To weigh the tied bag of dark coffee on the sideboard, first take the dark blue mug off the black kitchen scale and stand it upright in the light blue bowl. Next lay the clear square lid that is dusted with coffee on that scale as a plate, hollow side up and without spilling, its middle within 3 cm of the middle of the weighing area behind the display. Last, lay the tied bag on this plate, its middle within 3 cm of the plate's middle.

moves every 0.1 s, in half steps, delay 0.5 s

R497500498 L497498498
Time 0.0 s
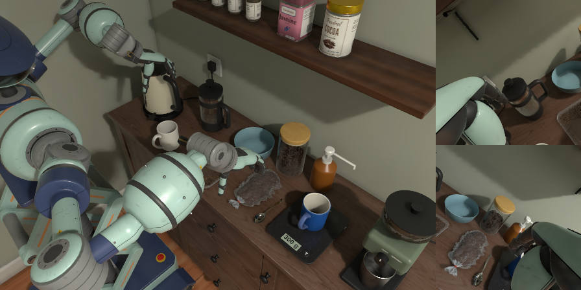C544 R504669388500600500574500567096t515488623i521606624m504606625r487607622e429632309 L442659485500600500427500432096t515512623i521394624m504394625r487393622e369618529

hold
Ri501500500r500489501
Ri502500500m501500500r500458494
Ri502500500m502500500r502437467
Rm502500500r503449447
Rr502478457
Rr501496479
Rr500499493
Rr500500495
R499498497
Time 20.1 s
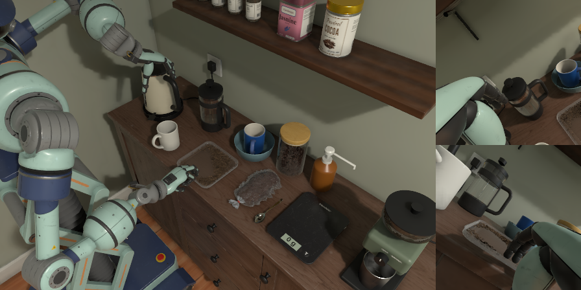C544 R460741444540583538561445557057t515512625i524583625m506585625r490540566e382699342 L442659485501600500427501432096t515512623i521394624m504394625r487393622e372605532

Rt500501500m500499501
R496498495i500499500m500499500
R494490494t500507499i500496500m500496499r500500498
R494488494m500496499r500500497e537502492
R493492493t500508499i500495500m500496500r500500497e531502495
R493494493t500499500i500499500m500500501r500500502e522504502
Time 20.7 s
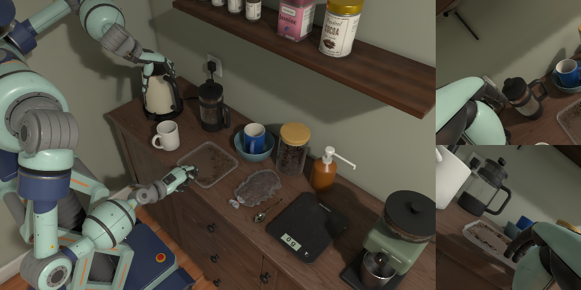C544 R460741444541583538561444556057t515511625i524583625m507585625r490540566e380699343 L442659485501600500427500432096t515512623i521394624m504394625r487393622e372605532

R491494495t500501500i500497500m500497500
R493496496t500502500i500496500m500495500
R494496494m500494500
R493496493t500503500i500495500m500496500
R493498493t500503500i500496500m500495500
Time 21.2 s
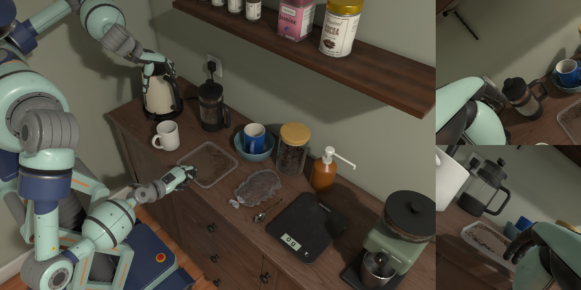C544 R459739443540584537562446557045t515519624i523578625m506580625r490540563e382698340 L442659485500600500427500432096t515512623i521394624m504394625r487393622e372605532

R493498493i500496500m500495500
R493496493t500504500i500501500m500494500
R494496494
R494496494t500504500i500502500m500495500
R493496493t500506500m500495500
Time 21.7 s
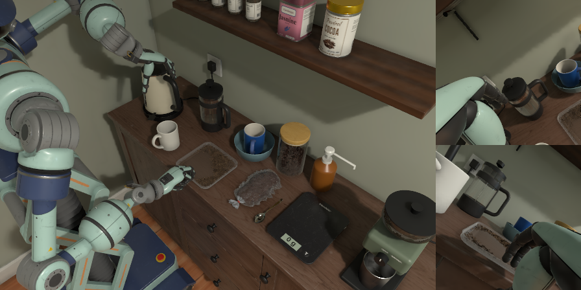C544 R457738441540584537562446557036t515521624i524572625m506574625r490540566e380697339 L442659485500600500427500432096t515512623i521394624m504394625r487393622e372605532

R491496495t500504500m500495500
R493498493m500495500
R491498492t499502500m500496500
R487498490t499503500m499500500
R483500485m500501500
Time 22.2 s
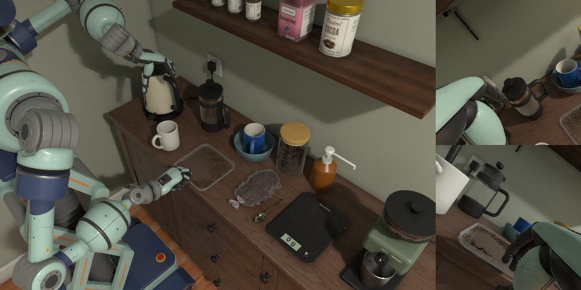C544 R456737440540584537562446557029t515526624i524573625m506567625r490540566e379695337 L442659485500600500427500432096t515512623i521394624m504394625r487393622e372605532

R483500482t500503500
R482500484t501503499i500497500m500496499r500500499
R486500489t501510497i499493499m500491497r500500497
Rt502518493i499489498m499488495
Rt502519492i499489497m499489495r500500497
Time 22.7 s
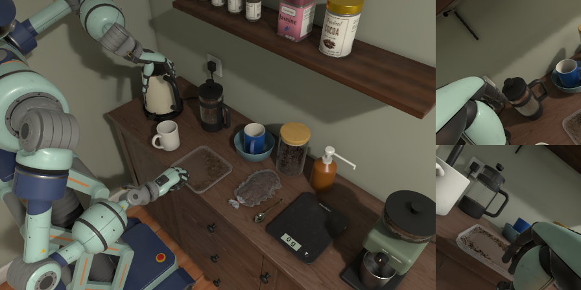C544 R453737438540584537562446557021t515532624i524573625m506563625r490540566e375694336 L442659485500600500427500432096t515512623i521394624m504394625r487393622e372605532

R500500500t502515494i499492498m499492497r500500497
Rm500491497
Rr500500497
Rt500510496i500496499m500490496r500501497
hold
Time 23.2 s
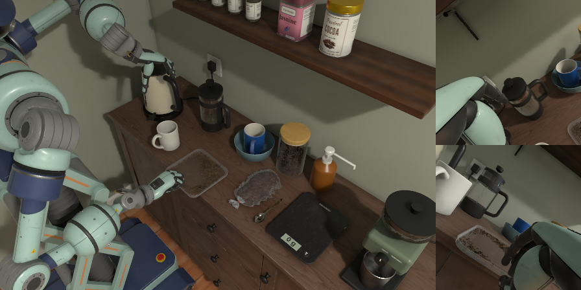C544 R451737436540584537562446557001t516543620i523562623m506556623r490540563e372692335 L442659485500600500427500432096t515512623i521394624m504394625r487393622e372605532

Rr500501497
hold
Rr500501498
hold
Rr500501499
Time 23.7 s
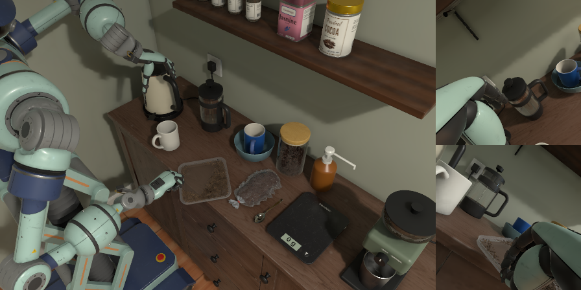C544 R451737436540584537562446557000t518547620i522560623m506553623r490541559e372692335 L442659485500600500427500432096t515512623i521394624m504394625r487393622e372605532

hold
hold
hold
Rt499508496i500497499m499493496r500500501
R497498498t498499501i500499501m500499499r500499504
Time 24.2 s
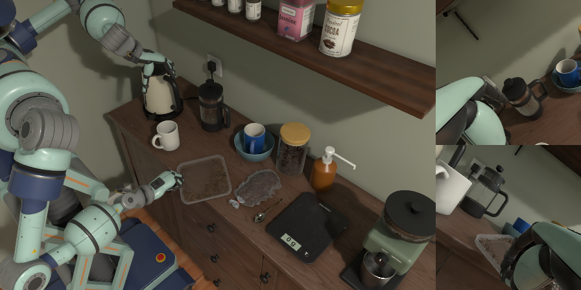C544 R451737436540584537562446557000t518548620i522559623m506553624r490542556e372692335 L442659485500600500427500432096t515512623i521394624m504394625r487393622e372605532

R497496498t497487504i501502502m500507501r500499505
R497494498t497485504i501502502m501508502r500497507
R498494499t497481503i501505501m500512502r500498507
R498494499t499490502i501504501r500499505
Rt500495501m500504500e546508493
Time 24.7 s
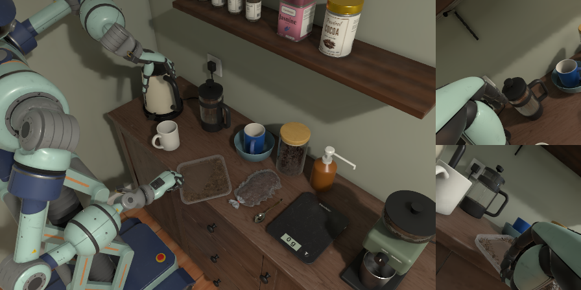C544 R451736436540584537562446557000t518547620i523559624m506553623r490542558e372692335 L442659485500600500427500432096t515512623i521394624m504394625r487393622e372605532

Re563506485
Re570504482
Re576502483
Re580500484
R497500498e584498486
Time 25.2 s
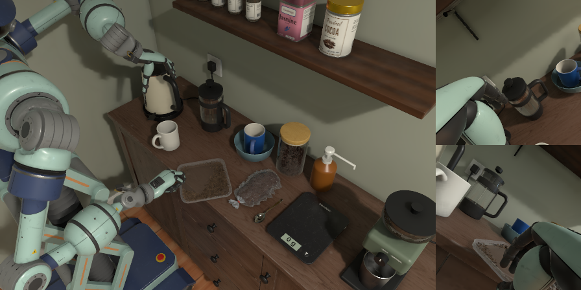C544 R451735436540584537562446557022t515528625i524565626m506565625r490540566e375691333 L442659485500600500427500432096t515512623i521394624m504394625r487393622e372605532

Rt500501500i500499500m500499500e586496489
R497498498t500498500i500502500m500502500e573498495
R497494498
R497484498
R498474496
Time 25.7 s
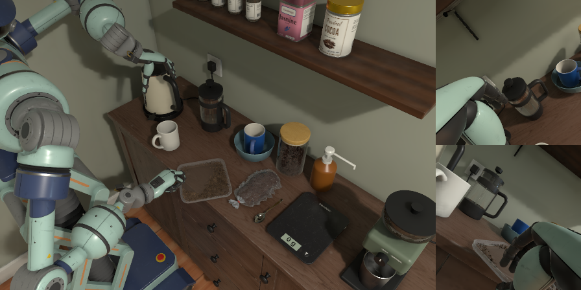C544 R451735436540584537562446557022t515528625i524565626m506565625r490540566e389689327 L442659485500600500427500432096t515512623i521394624m504394625r487393622e372605532

R501474498500504500500
R504482500500510500500
R505488503500520500500
R507494504500528500500
R507496507500530500500e477550561
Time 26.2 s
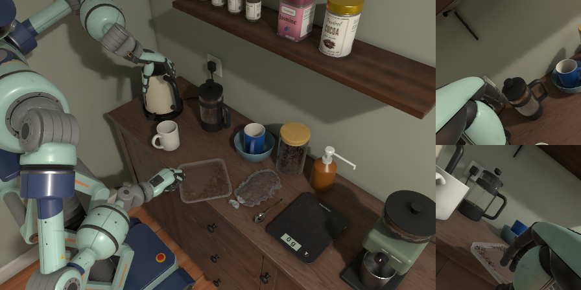C544 R451731436540584537562446556026t515526625i524567626m506567625r490540566e397686324 L442659485500600500427500432096t515512623i521394624m504394625r487393622e372605532

R510500506500532500500e478550566
R515500507500532500500
R515500507500532500500
R510500506500530500500
R509500505500526500500e493534569
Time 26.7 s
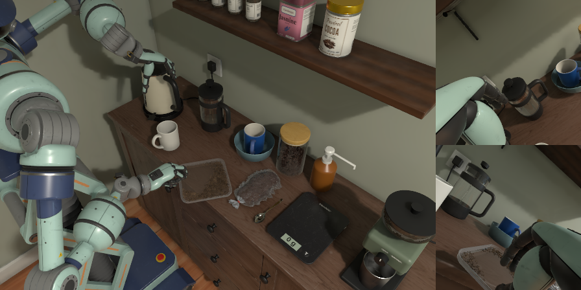C544 R454729437546584528572446543026t515526625i524567626m506567625r490540566e390693332 L442659485500600500427500432096t515512623i521394624m504394625r487393622e372605532

R505500503500520500500e510528553
R503500502500514500500
R503500499500508500500
hold
hold
